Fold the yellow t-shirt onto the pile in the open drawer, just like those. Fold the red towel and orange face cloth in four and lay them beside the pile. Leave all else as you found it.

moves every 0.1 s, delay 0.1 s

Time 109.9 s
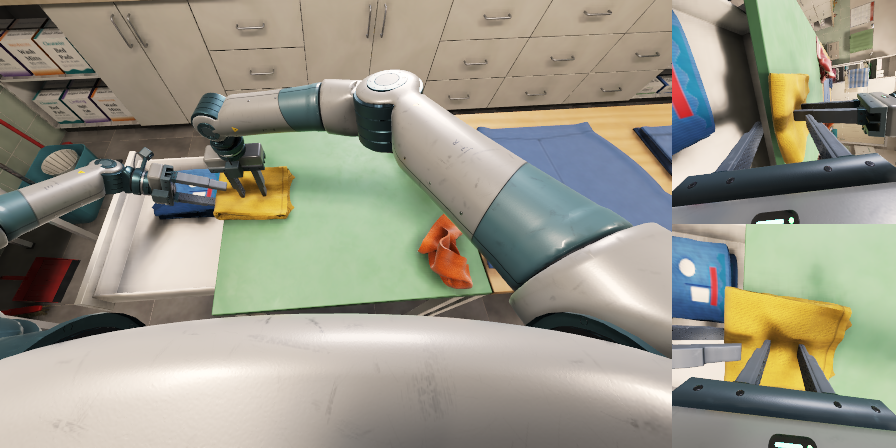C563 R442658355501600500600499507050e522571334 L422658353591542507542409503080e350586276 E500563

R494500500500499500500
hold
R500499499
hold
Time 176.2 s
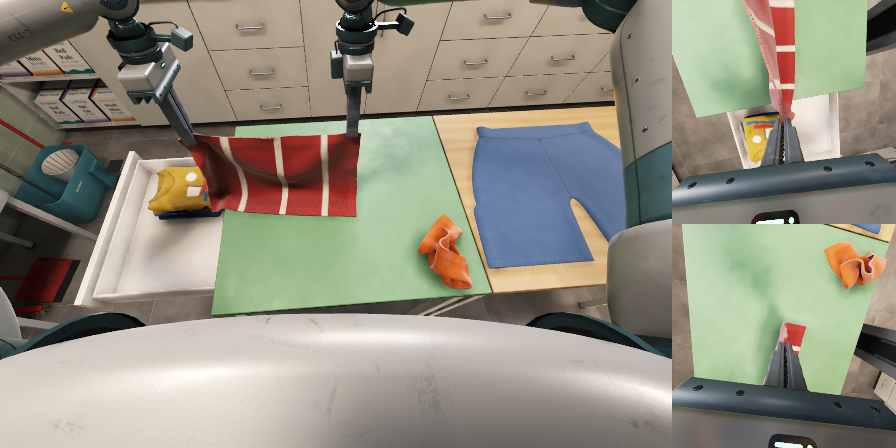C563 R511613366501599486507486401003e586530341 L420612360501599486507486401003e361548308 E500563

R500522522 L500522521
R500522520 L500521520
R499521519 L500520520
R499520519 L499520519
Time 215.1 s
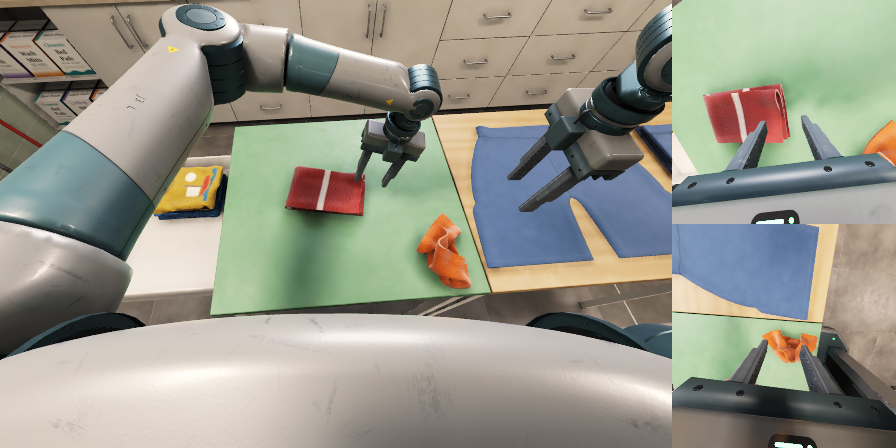C563 R589605319500600500502500400060e661536274 L523641354481598502598519490067e453554345 E500563

R496499500500494500500 L485490499500499495500
R496500501500495500500 L484490499500499495500
R496500501500494500500 L482490499500499494500
R495501501500495500500 L481491499500500494500
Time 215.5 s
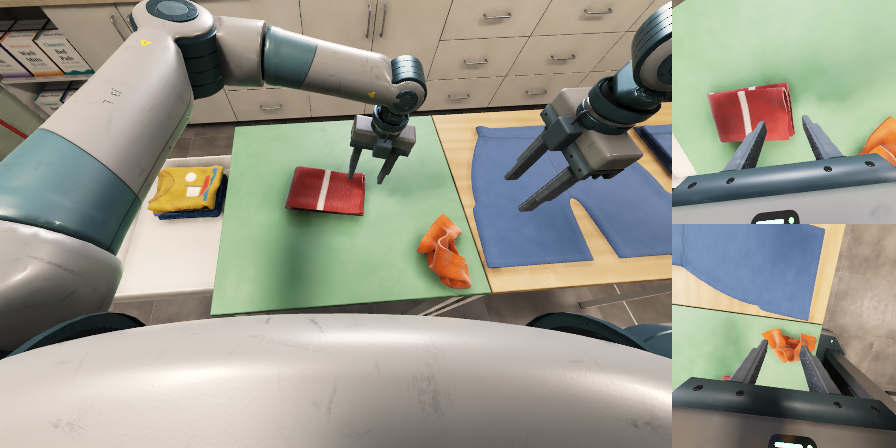C563 R589605320500600500508500400060e661536275 L519638354487599502599513490067e444553345 E500563

R494500501500494500500 L479492499500500494500
R493501502500494500500 L478493499500500494500
R492501502500494500500 L476494499499499494500
R491501503500493500500 L474495499499499493500
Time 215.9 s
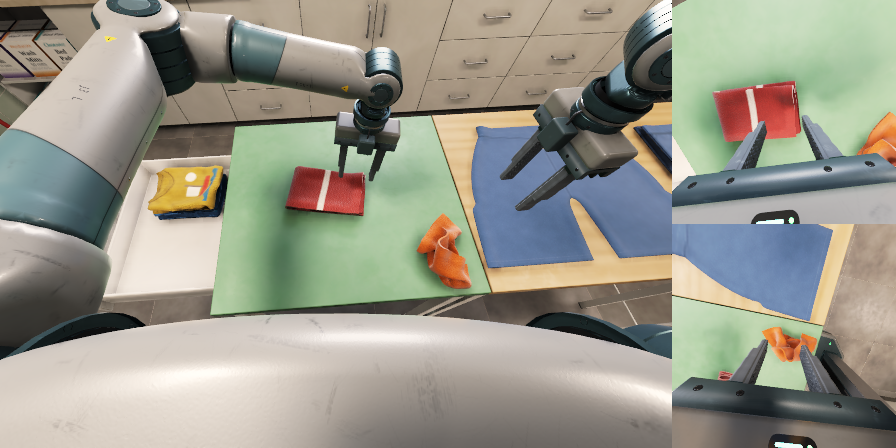C563 R587605320499600500515500401060e660536278 L513636354494600503599506491067e432552345 E500563

R490501503500492500500 L472497499499499492500
R489502504500491500500 L469498499500499490500
R486503505500489500500 L466499498500498488500
R483505507501488500500 L463500497500498487500
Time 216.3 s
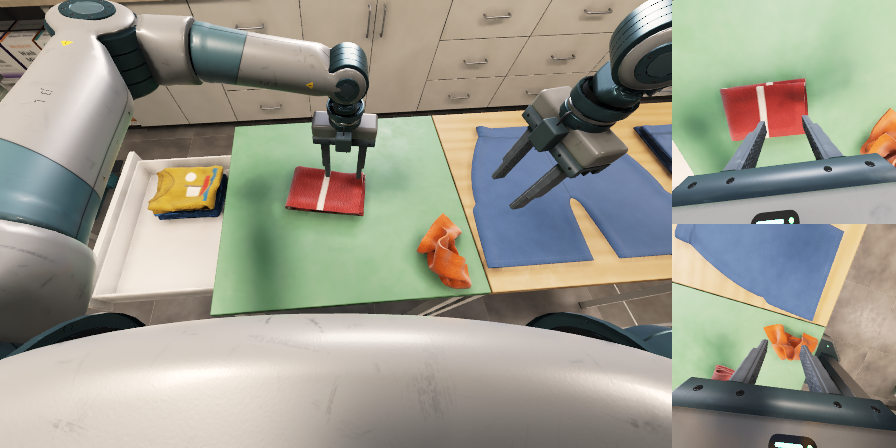C563 R584606322499600500524500403060e658535282 L504635354504600502600497492067e415554342 E500563

R478507510501486500500 L459500497499498487500
R473508512500486500500e482494533 L456499497500499487500
R469510515500485499500 L452499497500499486500
R465511517500485499500 L450499497500499486500e430508460
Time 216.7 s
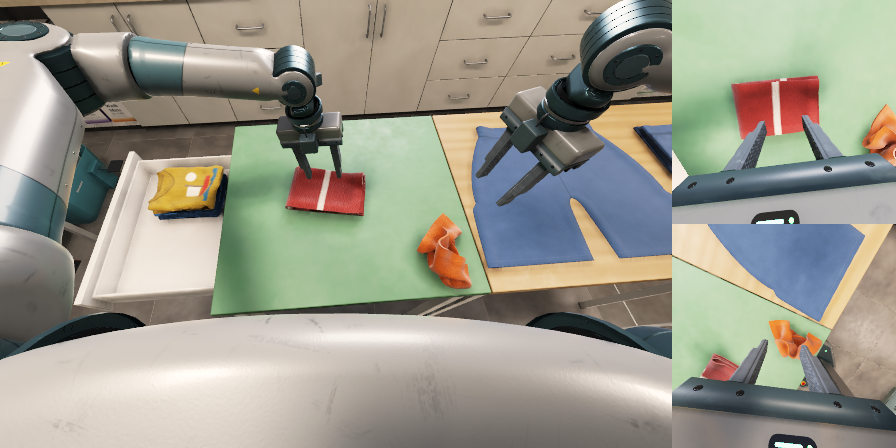C563 R577609325499600500538500408060e653534292 L491635353518598502598482494067e393558333 E500563

R461513519501485500500 L449499497499498486500e431508455
R457515520500485500500 L449500496499498486500e438507453
R455516521500485501500 L450500496499498486500
R453517522500484500500 L451499497500499486500
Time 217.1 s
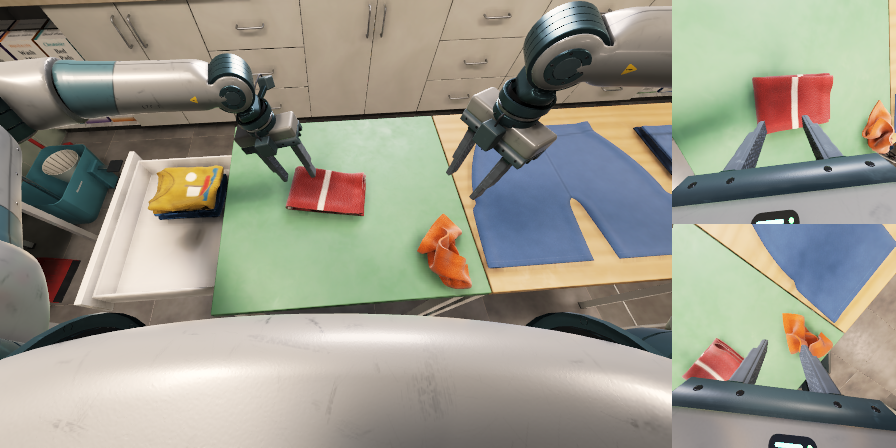C563 R565613332500600500554500416060e643534307 L474635352534594502594466496067e371560318 E500563

R452517523501484500500 L453499497500499486500
R452518522501484500500 L455499497500499486500
R452518522501485501500e454510539 L455501497500498486500
R452519521501485501500e453508536 L455503497500498486500
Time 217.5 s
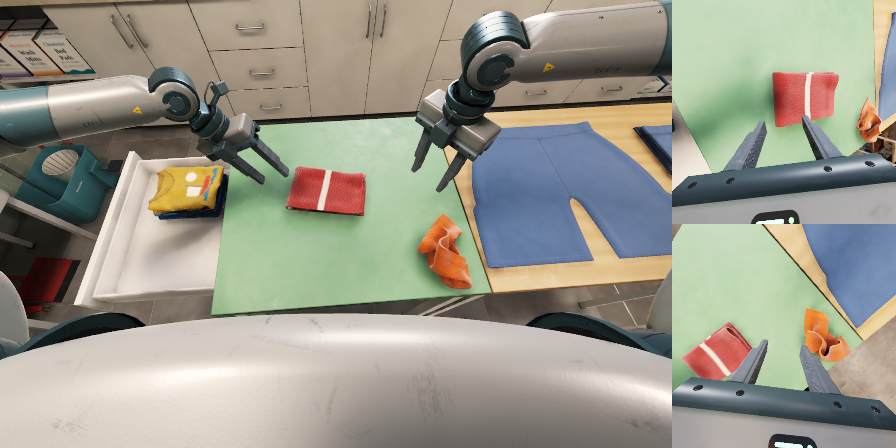C563 R549619340501600500568499427060e628537321 L459635352549587502587451497067e356562300 E500563

R454518520501485501500e455509532 L454505497500498486500
R456518517501484500500 L454506497500498487500
R459517515500485500500 L455507497500498487500
R461516513500485500500 L457509498500499487500
